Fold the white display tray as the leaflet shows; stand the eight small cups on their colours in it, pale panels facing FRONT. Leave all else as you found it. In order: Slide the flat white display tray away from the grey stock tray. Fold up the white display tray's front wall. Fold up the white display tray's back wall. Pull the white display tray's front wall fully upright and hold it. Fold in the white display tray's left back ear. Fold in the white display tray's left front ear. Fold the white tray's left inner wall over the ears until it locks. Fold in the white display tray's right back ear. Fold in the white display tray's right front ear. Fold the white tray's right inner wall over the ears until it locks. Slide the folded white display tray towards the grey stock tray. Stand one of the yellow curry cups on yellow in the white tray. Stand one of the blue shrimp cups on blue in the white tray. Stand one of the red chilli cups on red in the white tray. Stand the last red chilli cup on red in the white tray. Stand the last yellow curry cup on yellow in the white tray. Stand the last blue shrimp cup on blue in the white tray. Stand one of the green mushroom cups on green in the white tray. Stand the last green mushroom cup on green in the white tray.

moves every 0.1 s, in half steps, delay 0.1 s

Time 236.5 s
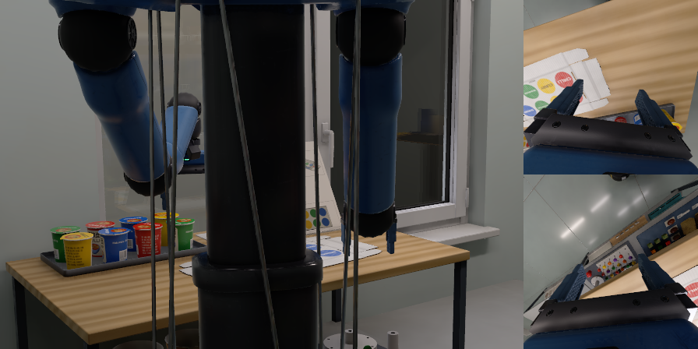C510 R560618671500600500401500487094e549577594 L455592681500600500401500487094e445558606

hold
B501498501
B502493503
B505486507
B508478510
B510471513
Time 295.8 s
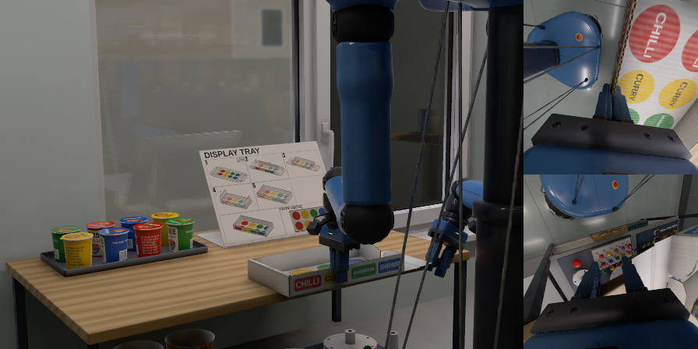C510 R609644722458587474427451454039e638581658 L543635673500600500446500584006e548580593

R483444488501500498500
R473438482505498497500
R465436475510498500500
R456438471514500499500
R449448467518500496500
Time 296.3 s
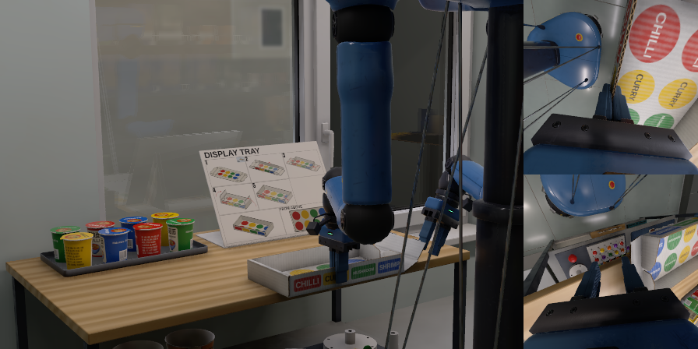C510 R602627718460589480426455450040e641580650 L543636673500600500446500584006e548580593

R446460463519500495500
R446474463516502496500
R449488467509502496500
R456504471503500497500
R463516476499500496500
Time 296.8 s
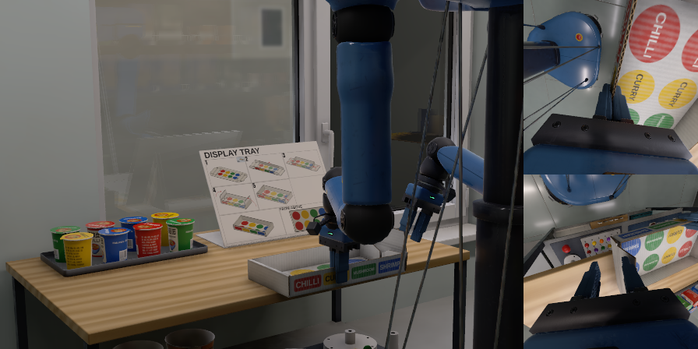C510 R589620710464593492423466446040e648579645 L543635673500600500447500585006e548580593

R470526478493500489500
R475532483492500483500
R488530491495500479500
R500528498500502475500
R502530501508502473500
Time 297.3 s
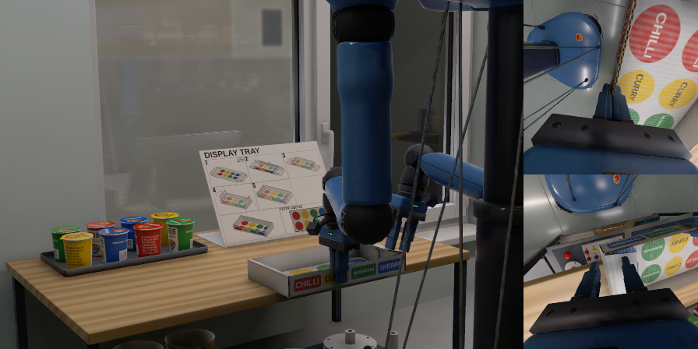C510 R582626705479597490418477447040e648580653 L543636673500600500447500584006e548580593

R504532501511500477500
R502522501507500488500
R502514501503500495500
hold
hold
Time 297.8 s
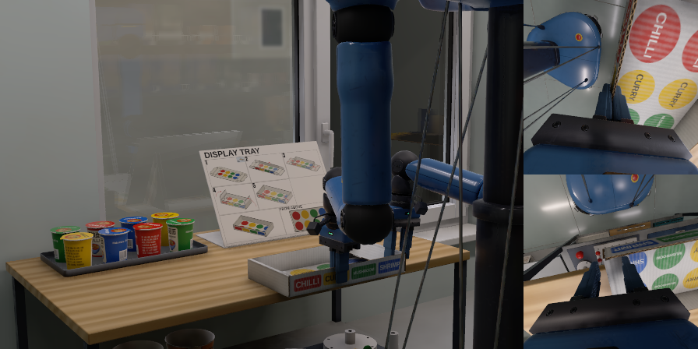C510 R582631705491600496416490447040e648580656 L543635673500600500446500584006e548580593

hold
R505512503504500491500
R505520503508500484500
R505522503512500481500
R505520503512500481500
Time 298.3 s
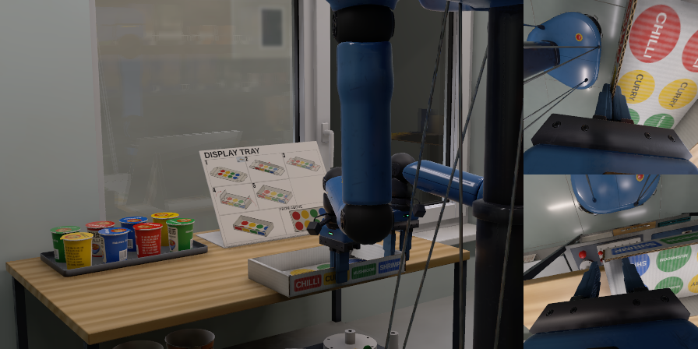C510 R582633705499600500416499446040e647581658 L543635673500600500446500584006e548580593

R504514501507500488500
hold
hold
hold
R509502504501500498460
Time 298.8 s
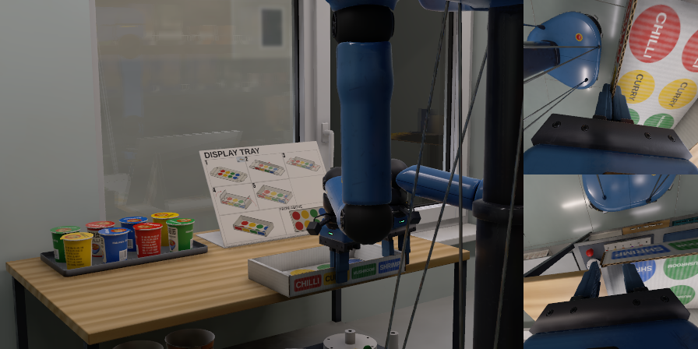C510 R583635705505600504416507446040e646581659 L543635673500600500447500585006e548580593

R512504507501500496500
R510504506
hold
hold
hold
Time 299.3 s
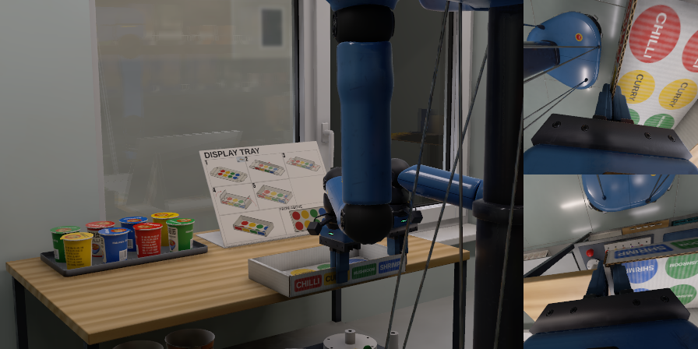C510 R584635706504600503416505447013e646581658 L543636673500600500446500584006e548580593

hold
hold
hold
R505506503503500495500
R507508503504500493500
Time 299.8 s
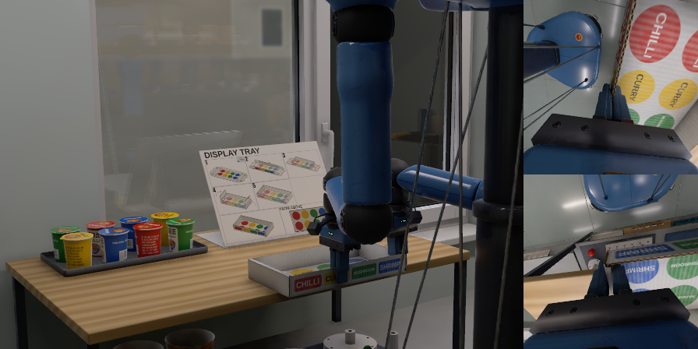C510 R584635706506600504416508447013e646581658 L543636673500600500446500584006e548580593

R507508504509500486500
R509508504513500478500
R509508504514500474500
R509510504516500474500
R509508504512500481500
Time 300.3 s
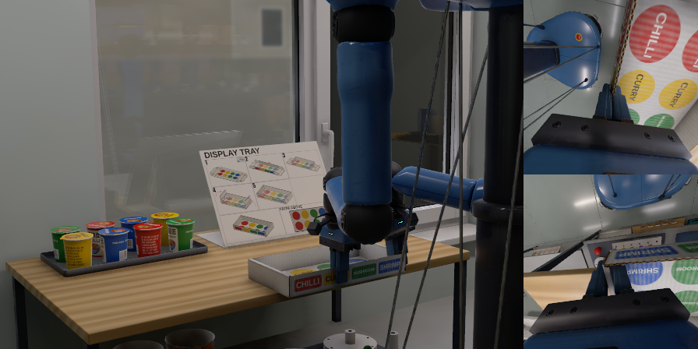C510 R584635706516598511417519448017e645581660 L543636673500600500446500584006e548580593

R507508504507500486500
hold
hold
hold
R507508504505500488516
hold
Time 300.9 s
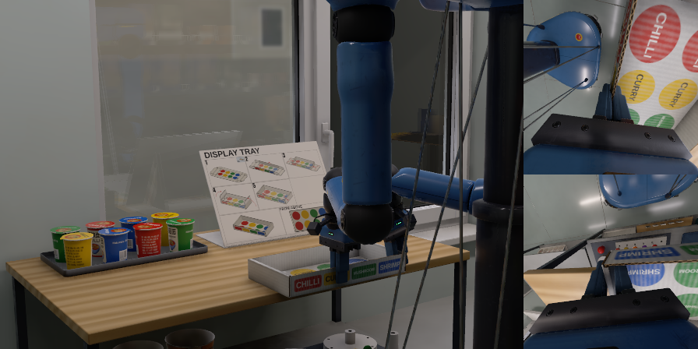C510 R584635706519597513418523448018e644581661 L543636673500600500446500584006e548580593

hold
hold
hold
hold
R498490500499500504500
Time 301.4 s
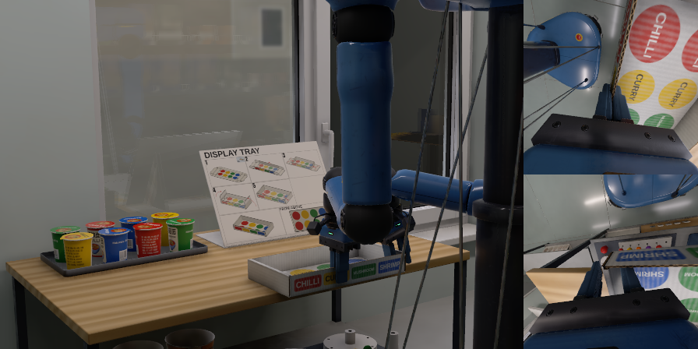C510 R585636707523596515419527448034e643581661 L543635673500600500446500584006e548580593

R490466502491500512500
R486446511486500520500
R483442525484500526500
R486456538485500524500
R488476552490500517500
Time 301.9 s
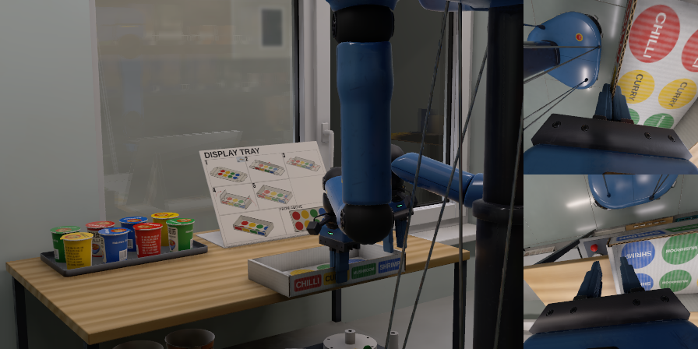C510 R582624712504600503416505446034e641581661 L543635673500600500446500584006e548580593

R492498545494500510500
R495514524
R499522506500500500500
R500524500
R501524498
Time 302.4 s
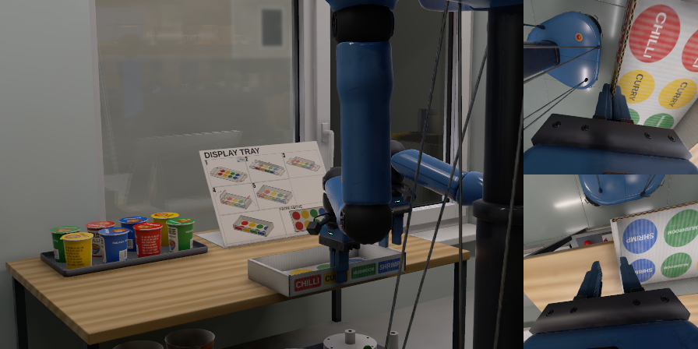C510 R580626718499600500416499446034e638581664 L543635673500600500446500584006e548580593

hold
hold
hold
hold
R513480503503500497466
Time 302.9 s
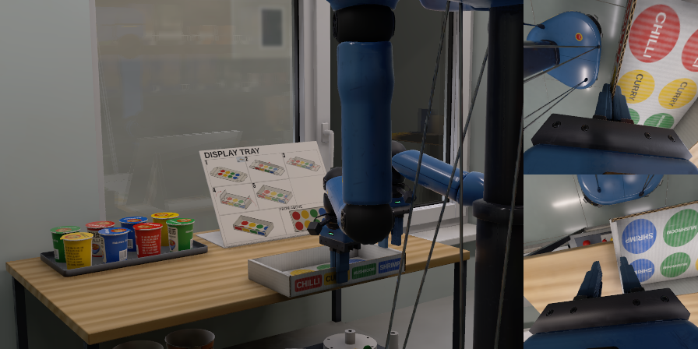C510 R580626718498600500416498446034e638581664 L544635673500600500446500584006e548580593

R524440507508500500500
R545426516519502510500
R571440522526500516500 L495498497
R584450525531500519500 L464498494
R586450525531500519500 L429498494
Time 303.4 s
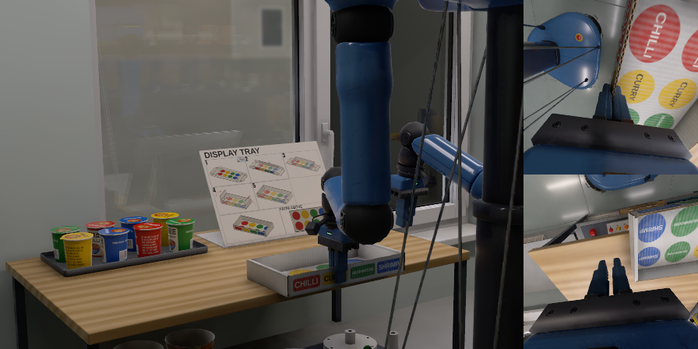C510 R595611723488598518416499446000e647580652 L540635673500600500447500585006e549581593

R585450527531500519500 L412500494
R578454527531500517500 L408500493
R549470517521500509500 L406500493
L408500493
L408500493
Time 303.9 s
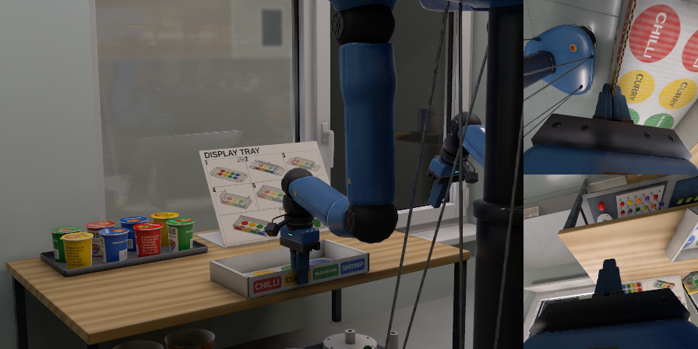C510 R610601727476590537416500446000e647576634 L515635671501600500446500584006e550581599

L410500492
L410500492
L410500492
L408498495
L408498495
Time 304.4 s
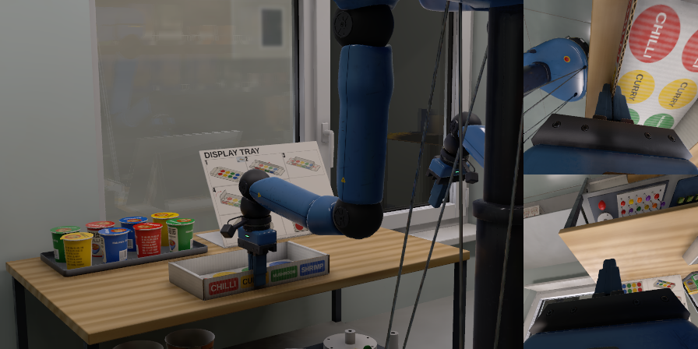C510 R610601727477590537416500446000e648576634 L490635669501600500446500584006e543581610

L411500496
L414500500
L417498503
L417498505
L417498507
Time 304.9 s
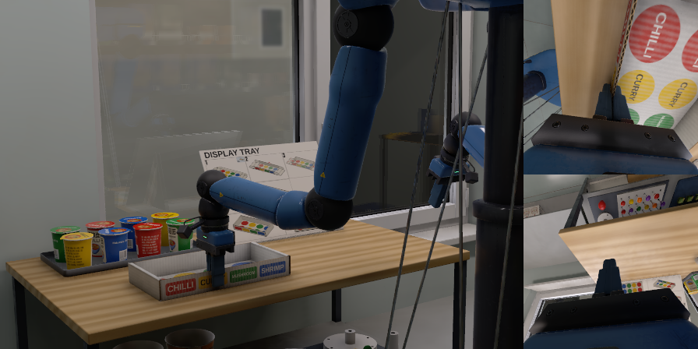C510 R610601727477590537416500446000e648576634 L469635670501600500446500584006e532579618

L420498509
L420498509
L422498508
L422498508
L420498509
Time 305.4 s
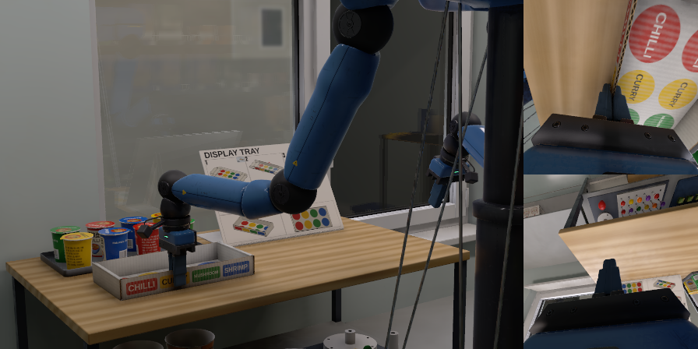C510 R610601727477590537416500446000e648576634 L444635672501600500446500584006e511570629

L420498509
L424498508
L454498505
L486498501
hold
